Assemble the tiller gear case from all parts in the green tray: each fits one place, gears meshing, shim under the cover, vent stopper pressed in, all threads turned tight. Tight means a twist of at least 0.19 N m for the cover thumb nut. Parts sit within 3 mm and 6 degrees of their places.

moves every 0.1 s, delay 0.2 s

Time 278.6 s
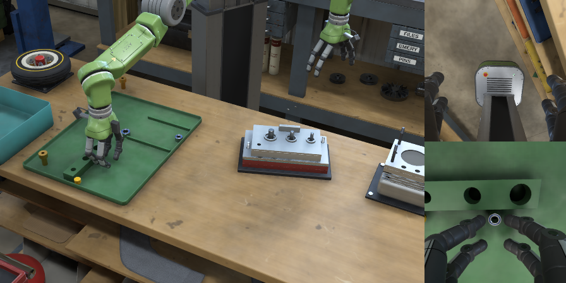C537 R432743550500600500544500590023t518481647i518519647m482519647r482481647e471656613 L600716640500600500416500446126t518574647i518426647m482426647r482574647e592669715

R500500502
hold
Rt500503500i500497500m500497500r500503500
Rt500505500i500495500m500494500r500505500
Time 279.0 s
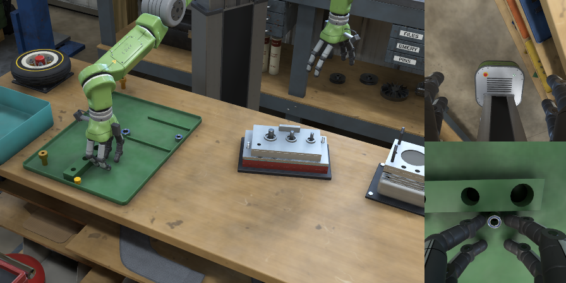C537 R432745550500600500544500590023t518481647i518519647m482519647r482481647e471657613 L600716640500600500416500446126t518574647i518426647m482426647r482574647e592669715

Rt500505500i500495500r500505500
Rt500505500i500495500m500494500r500505500
Rt500500499i500500499m500494500r500505500
Rm500494500r500505500
Rm500494500r500505500
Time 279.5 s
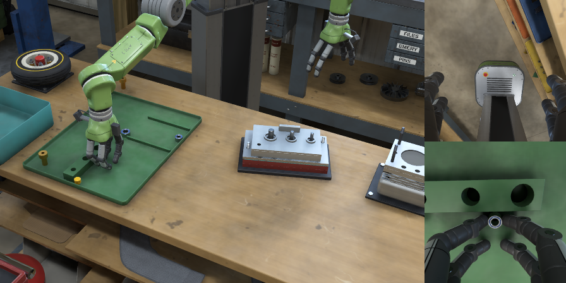C537 R432744550500600500544500590016t518484647i518516647m482514647r482485647e471657613 L600716640500600500416500446126t518574647i518426647m482426647r482574647e592669715

Rm500494500r500505500
Ri500501501r500505500
Rt500502499i500497499m500496498r500503498
Rt500506498i500491497m500491495r500508495
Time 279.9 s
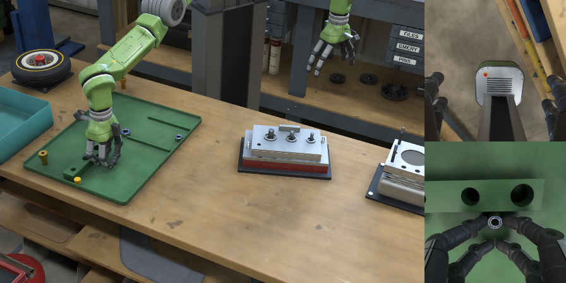C537 R432745550500600500544500590017t518484646i518517646m482507647r482491647e471657613 L600716640500600500416500446126t518574647i518426647m482426647r482574647e592669715

Rt500507498i500489496m500489494r500510495
hold
hold
Rt500506498
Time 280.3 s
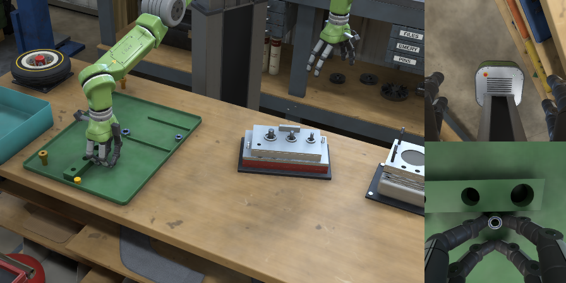C537 R432745550500600500544500590014t518485646i518515646m482505646r482493646e471657613 L600716640500600500416500446126t518574647i518426647m482426647r482574647e592669715

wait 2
R501496502
R501494502
R500492501
R500490501
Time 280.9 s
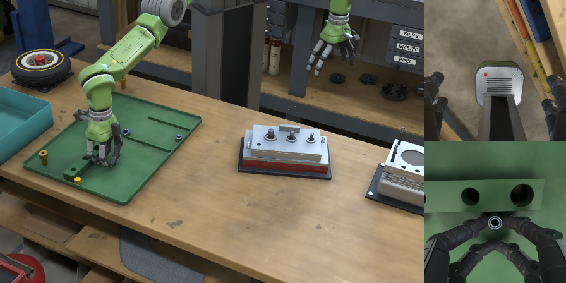C537 R432744550500600500544500590014t518485646i518515646m482504646r482493646e471657613 L600716640500600500416500446126t518574647i518426647m482426647r482574647e592669715

R501488502
R501486502
R501482502
R503479502501501500500e502492501 Le500501499
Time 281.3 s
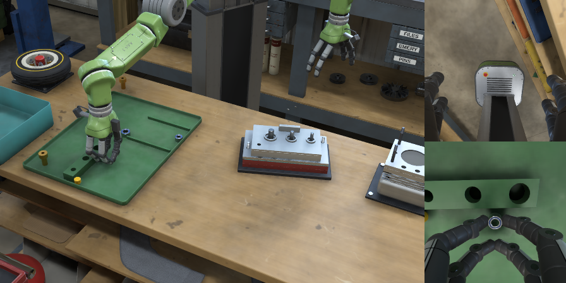C537 R433741550500600500544500590014t518485646i518515646m482504646r482493646e472657614 L600716640500600500416500446126t518574647i518426647m482426647r482574647e592669715

R507474502
R512470501500502500500
R522468503500504500500
R532466503500506500500
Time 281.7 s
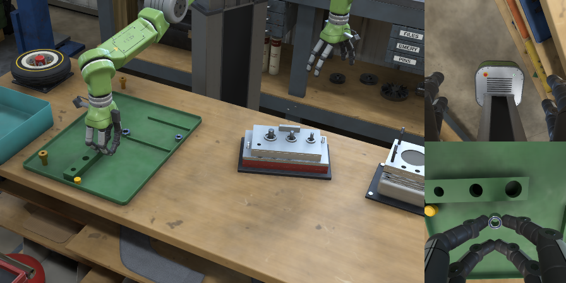C537 R434732550500600500545500589014t518485646i518515646m482504646r482493646e473655615 L600716640500600500416500446126t518574647i518426647m482426647r482574647e592669715

R542470504501508499500
R548476504501509499500
R552485504501509499500
R554493504501509499500
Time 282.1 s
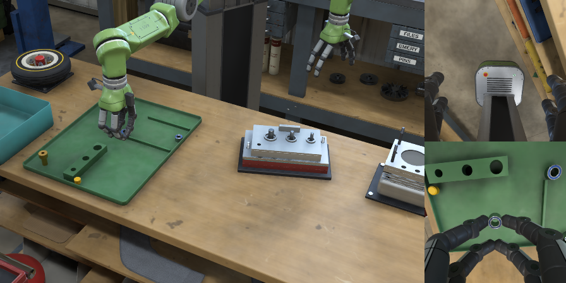C537 R446719550500600500552501585014t518485646i518515646m482504646r482493646e481656620 L600716640500600500416500446126t518574647i518426647m482426647r482574647e592669715

R555498505501510499500
R555499505501510500500t500507498i500492498
R555500505500510500500
R555499504500510499500
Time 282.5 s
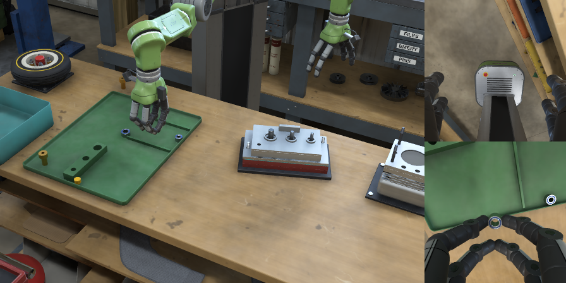C537 R467715551500600500563500578014t518485646i518515646m482504646r482493646e492659624 L600716640500600500416500446126t518574647i518426647m482426647r482574647e592669715

R555499504500510499500
R554499504500510499500
R554500505500510499500
R554499505501510499500
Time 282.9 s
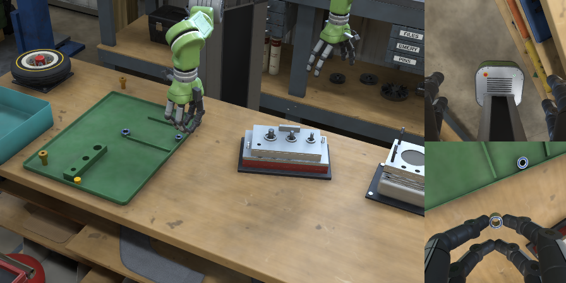C537 R490715551499600500574500567014t518486646i518516647m482504646r482493646e501663627 L600716640500600500416500446126t518574647i518426647m482426647r482574647e592669715

R554499504500510499500
R554499504500510499500
R555499505500510500500
R554498505500510500500
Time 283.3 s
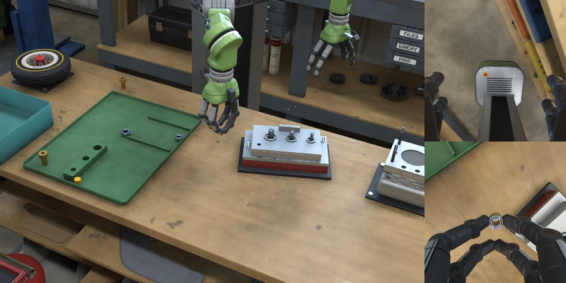C537 R513715552500600500583500556014t518486646i518516647m482504646r482493646e510665628 L600716640500600500416500446126t518574647i518426647m482426647r482574647e592669715

R554499505500510499500
R554499505500510499500
R554499504500510499500
R554499504500510499500
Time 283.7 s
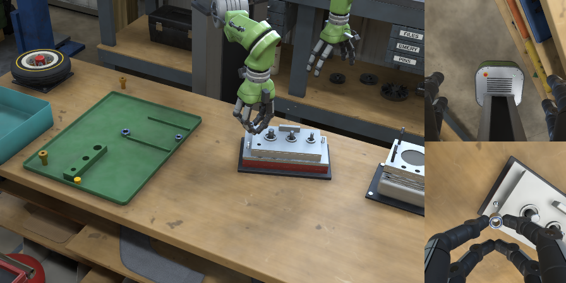C537 R536716553499600501590500543014t518486646i518516647m482504646r482493646e518666627 L600716640500600500416500446126t518574647i518426647m482426647r482574647e592669715

R554498504499510499500
R552498505499509499500
R545500505500508499500
R536502503500507500500
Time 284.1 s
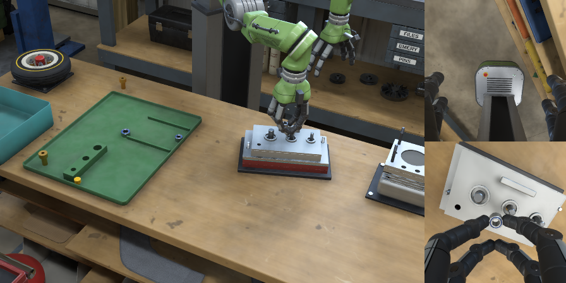C537 R558716553500600501596500529014t518486646i518516647m482504646r482493646e528665623 L600716640500600500416500446126t518574647i518426647m482426647r482574647e592669715

R522504502
R511507502499502499500
hold
R500501501
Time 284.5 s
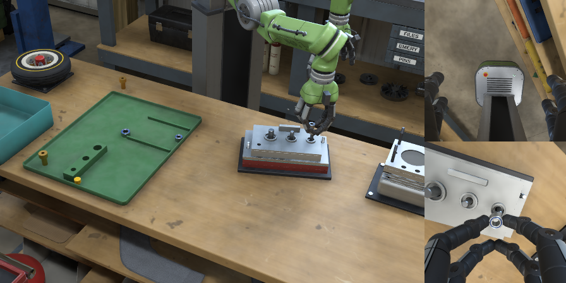C537 R573716554499600501598501520014t518486646i518516647m482504646r482493646e537662620 L600716640500600500416500446126t518574647i518426647m482426647r482574647e592669715

hold
hold
hold
hold
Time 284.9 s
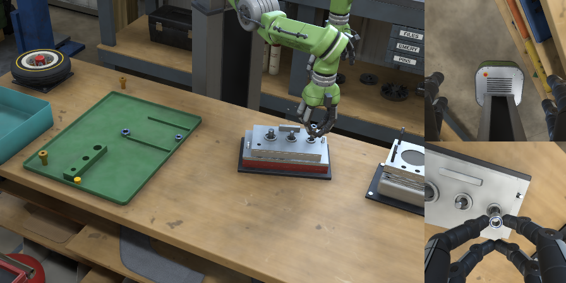C537 R575718554500600500598500519014t518486646i518516647m482504646r482493646e537663621 L600716640500600500416500446126t518574647i518426647m482426647r482574647e592669715

R499499501
R498499501
hold
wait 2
R499503501501500499500
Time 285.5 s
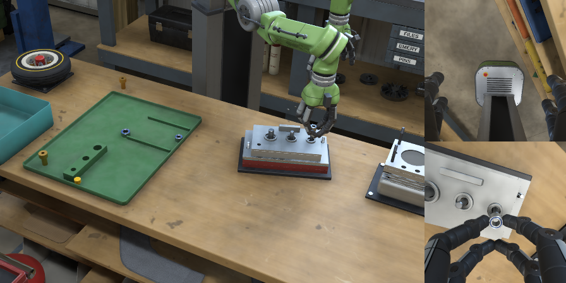C537 R575718554500600500598500519014t518486646i518516647m482504646r482493646e537663621 L600716640500600500416500446126t518574647i518426647m482426647r482574647e592669715

R498506501501500497500
R498507501
R499506502
R500505502
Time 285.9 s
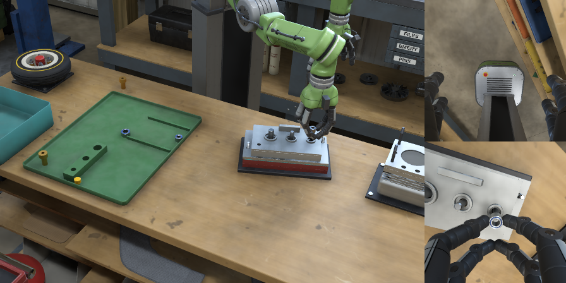C537 R575720554502600501598498519014t518486646i518516647m482504646r482493646e536664620 L600716640500600500416500446126t518574647i518426647m482426647r482574647e592669715

R500505502
R500504501
hold
Rt500505498m500491497r500509497
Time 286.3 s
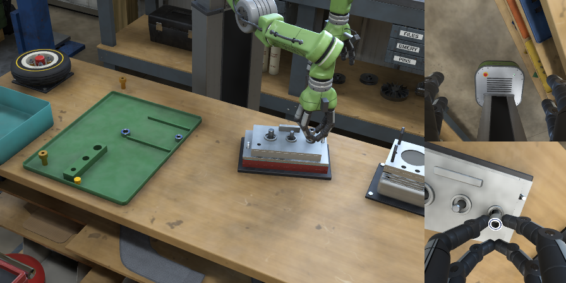C537 R574722554503600501598497519013t518487646i518515646m482504646r482493646e536665621 L600716640500600500416500446126t518574647i518426647m482426647r482574647e592669715

Rm500490496r500510496
Rt500506497i500491497
R500504502
R500507502
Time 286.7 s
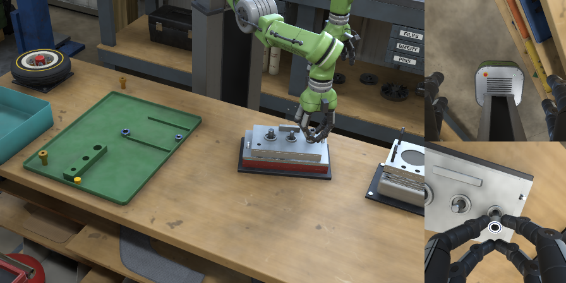C537 R574722554503600501598497519012t518487646i518515646m482505647r482493646e536665621 L600716640500600500416500446126t518574647i518426647m482426647r482574647e592669715

R500508501
R500507500
Rt500500501i500498500m500492497r500508497
Rt500499501i500499500m500494497r500506497
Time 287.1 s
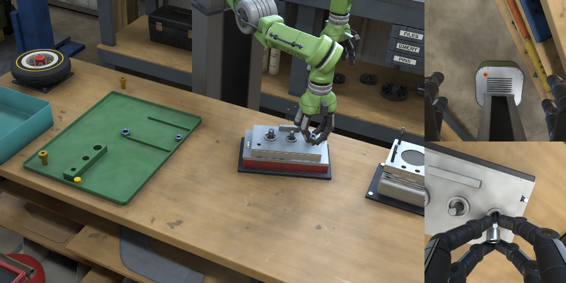C537 R575725554503600501598497519004t518491644i518510645m482505647r482493646e536666621 L600716640500600500416500446126t518574647i518426647m482426647r482574647e592669715

R499500501m500492496r500508497
Rm500493497r500507498
Ri500499500m500494498r500506498
R500499502
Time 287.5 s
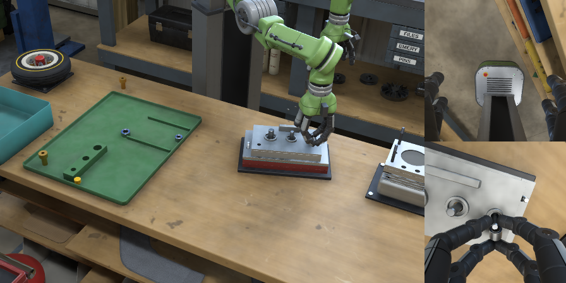C537 R575725554503600501598497519005t518489645i518510645m482505647r482493646e536666621 L600716640500600500416500446126t518574647i518426647m482426647r482574647e592669715

R500499504t500501500
Rm500493497
hold
Rr500507497
